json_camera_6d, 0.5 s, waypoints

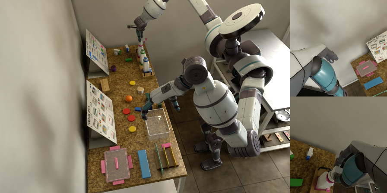R -46 -528 2104, 2 68 73, 9 -73 68, 16, tips 20 38 153, 34 72 155, 9 77 155. L 68 61 984, 3 68 73, 98 -17 12, 119, tips 21 14 152, 30 -130 154, 6 -130 154. Base. Camera 1398, -3 -68 -73
{"right": {"position": [-0.046, -0.528, 2.104], "rotation": [-0.996, -0.054, 0.071, 0.088, -0.730, 0.677], "gripper": 0.016, "thumb": [0.020, 0.038, 0.153], "index": [0.034, 0.072, 0.155], "middle": [0.009, 0.077, 0.155]}, "left": {"position": [0.068, 0.061, 0.984], "rotation": [-0.210, -0.709, 0.673, 0.977, -0.172, 0.124], "gripper": 0.119, "thumb": [0.021, 0.014, 0.152], "index": [0.030, -0.130, 0.154], "middle": [0.006, -0.130, 0.154]}, "base": [0.000, 0.000, 0.000]}

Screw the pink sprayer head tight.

{"right": {"position": [-0.046, -0.525, 2.102], "rotation": [-0.357, -0.678, 0.643, 0.934, -0.277, 0.226], "gripper": 0.001, "thumb": [0.026, 0.074, 0.139], "index": [0.030, 0.053, 0.148], "middle": [0.008, 0.056, 0.145]}, "left": {"position": [0.066, 0.065, 0.983], "rotation": [-0.210, -0.710, 0.672, 0.977, -0.173, 0.123], "gripper": 0.119, "thumb": [0.021, 0.014, 0.152], "index": [0.030, -0.130, 0.154], "middle": [0.006, -0.130, 0.154]}, "base": [0.000, 0.000, 0.000]}
